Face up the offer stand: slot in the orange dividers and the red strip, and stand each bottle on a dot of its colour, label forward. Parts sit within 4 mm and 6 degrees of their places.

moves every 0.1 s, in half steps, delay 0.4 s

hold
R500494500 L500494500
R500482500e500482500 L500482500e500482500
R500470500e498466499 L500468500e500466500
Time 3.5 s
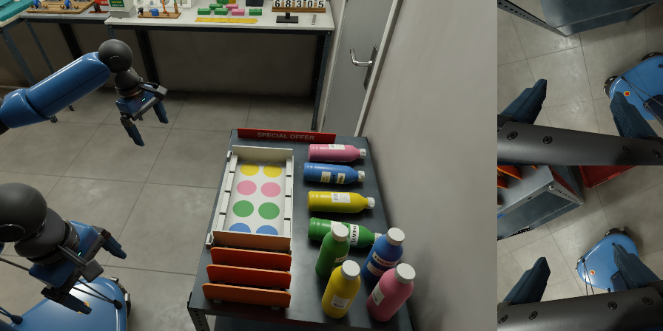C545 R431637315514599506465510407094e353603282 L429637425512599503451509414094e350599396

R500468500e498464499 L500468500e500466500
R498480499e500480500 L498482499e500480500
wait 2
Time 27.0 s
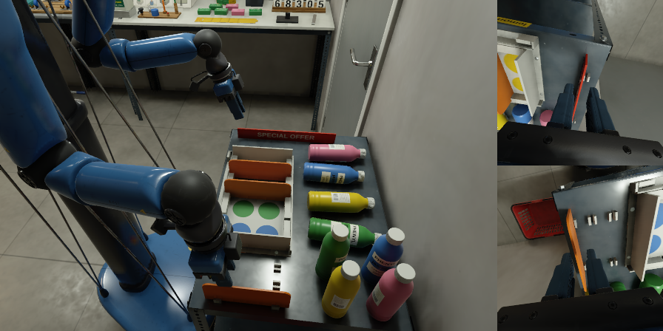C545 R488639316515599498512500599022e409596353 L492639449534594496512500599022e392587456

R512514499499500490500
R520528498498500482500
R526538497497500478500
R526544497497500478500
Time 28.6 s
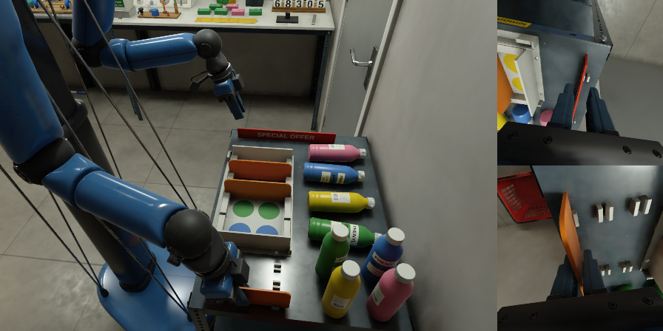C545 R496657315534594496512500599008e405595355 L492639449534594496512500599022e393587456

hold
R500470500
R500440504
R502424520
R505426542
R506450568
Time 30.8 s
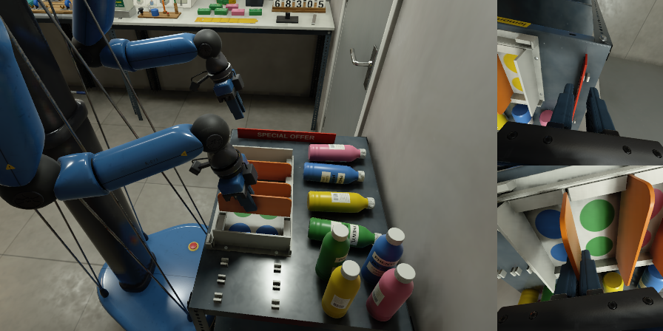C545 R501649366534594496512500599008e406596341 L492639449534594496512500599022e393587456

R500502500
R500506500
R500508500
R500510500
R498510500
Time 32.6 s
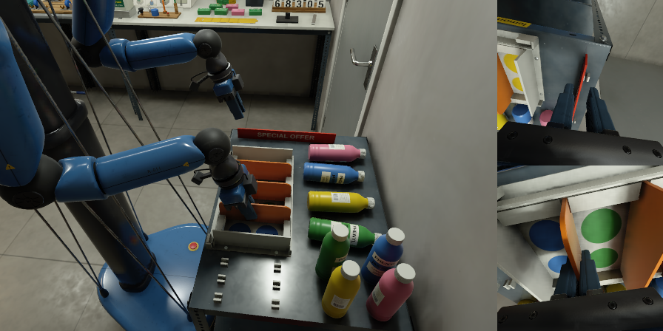C545 R501656366534594496512500599008e406596341 L492639449534594496512500599022e393587456

hold
R498500498 L526510499
L554520496
R500500500 L572526494
L580528495
L580528495
L574530495
L558532495
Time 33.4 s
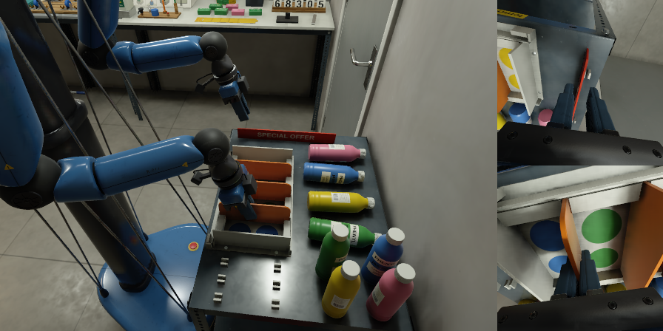C545 R500656366534594496512500599008e406596341 L500642449534594496512500599022e402592455

L540532497500500500492
L526532499
L516530498
L508518499
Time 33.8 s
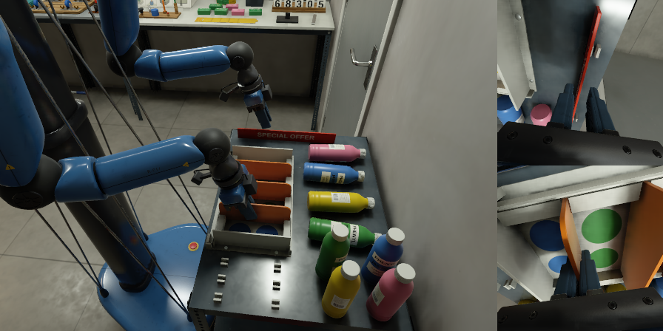C545 R500656366534594496512500599008e405596341 L517649447534594496512500599022e418596455

hold
hold
R500500500500498500514 L498500500500500500486
L500500500
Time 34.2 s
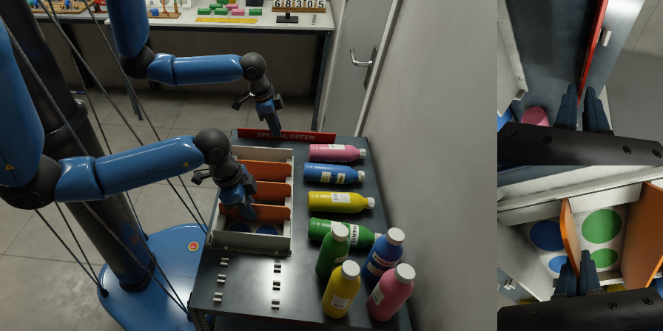C545 R500656366534594496512500599008e405596341 L522656447533594496512500599014e423596454

hold
hold
hold
hold
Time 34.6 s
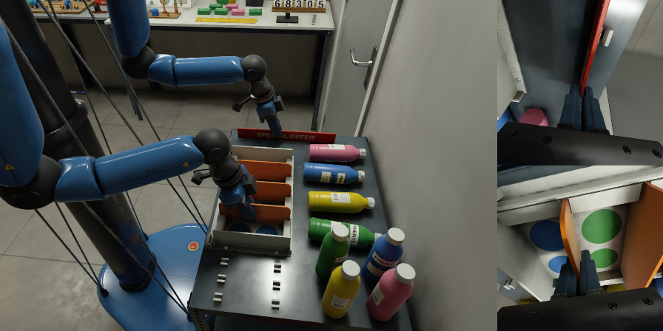C545 R500656366534594496511500599010e405596341 L522656447534594496512500599004e423596454

R500476500500490502500 L500464500502506500500
R498452502500478502500 L500428500502512500500
R498438500500470502500 L498406498500520500500
R494434497500466504500 L493400491500524500500
R486442482498464504500 L481420476500530500500
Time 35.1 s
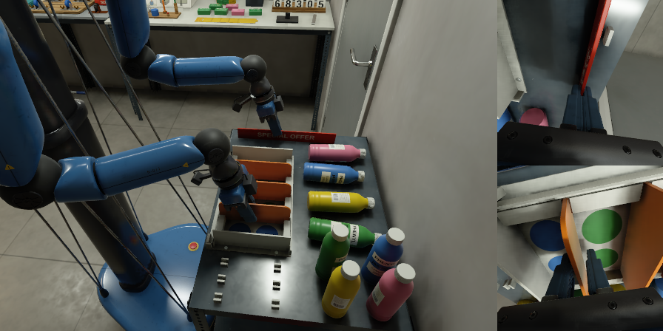C545 R500656366534594497510500600022e405596341 L522656447533594496512500599003e422596454

R478454464498464504500 L471450461500536500500
R470464451498466504500 L464476454500540500500
R463468446498464504500 L460492450500538502500
R461472444498464502500 L458498451500538502500
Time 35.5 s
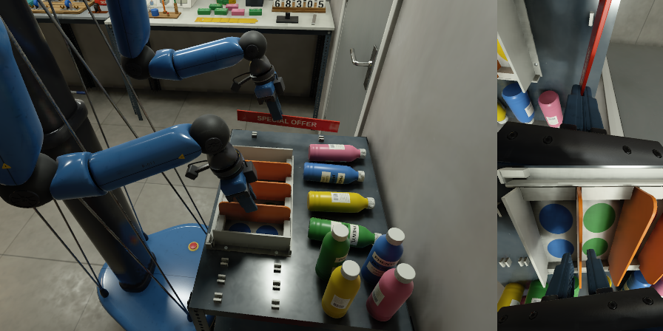C545 R499642365531595505486500599022e404595342 L521636446533594491527500596003e423596454

R463472444498464502500 L458500451500538502500
R465472444496464504500 L460500450500538500500
R467472445496466504500 L460500450498538500500
R473476457496474502500 L458500451498538502500
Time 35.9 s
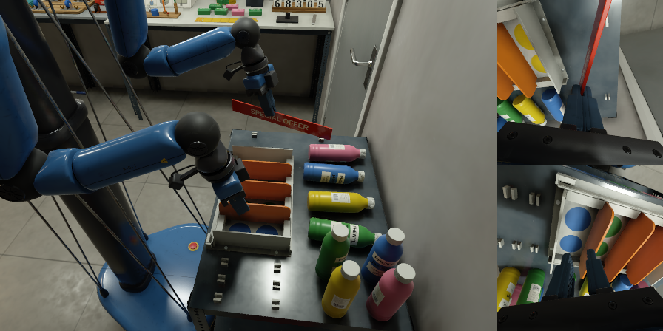C545 R492634354526596512460500592022e398594347 L513631435528594483554500584003e419596456

R480484468498482502500 L458498451500538502500
R490492483498490502500 L458498451500538500500
R497498494498496500500 L458500451500538500500
L458500453500538502500
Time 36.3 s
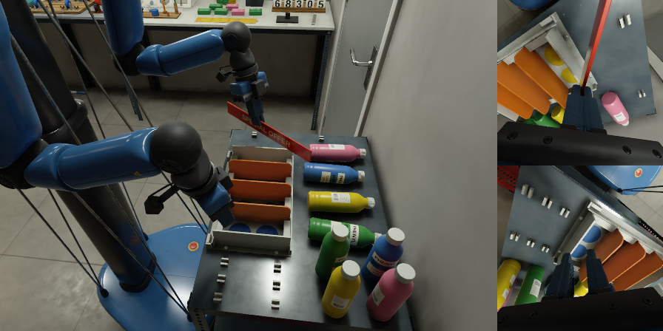C545 R485628343521596517438500579022e398594353 L504631425521594475576500565003e416595458

L458498453500538502500
L458498453500538500500
L458500453500538500500
L458500453500538500500
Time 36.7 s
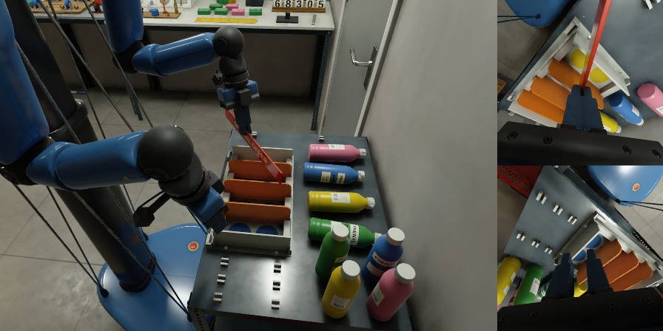C545 R483626339519597517433500574022e399594354 L494631414513595471591500540003e416595462

L458502453500536500500
L467512458500532502500
L476526465500528502500
L491544479500518500500
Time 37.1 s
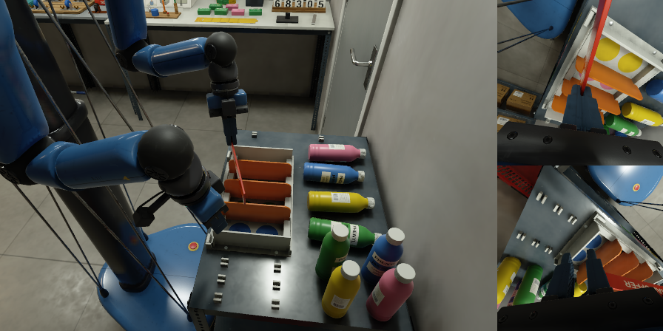C545 R483626340519597517433500574022e399594354 L485631403504595469599500512003e418595464

L505556491
L512556499
L510546501
L506526499
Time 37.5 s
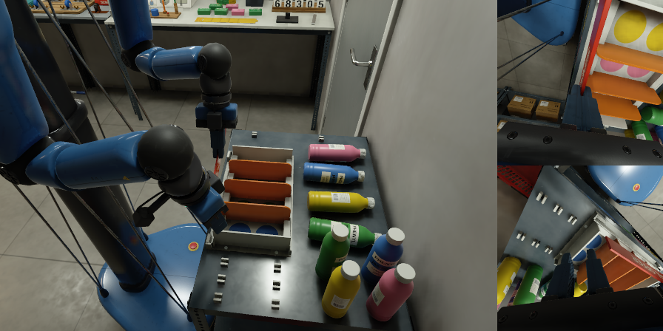C545 R483626339519597517433500574022e399594354 L479636394496595470599500489003e422596464

L502508500
hold
hold
L500500500
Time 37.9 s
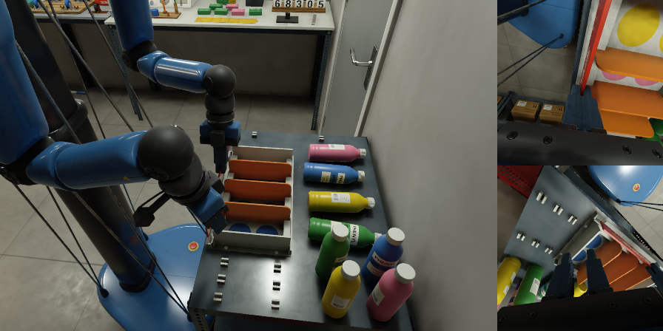C545 R483626340519597517433500574022e399594354 L480647394496595470599500488003e422596463

L502502500
L502506498
L500510498
L500510500
L500510500
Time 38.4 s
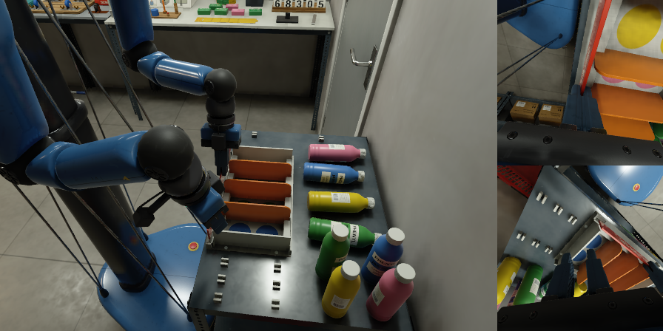C545 R483626339519597517433500574022e399594354 L481648394496595470599500488003e422596463

L500508498
L499506494
L500506496
L500508498498500502500
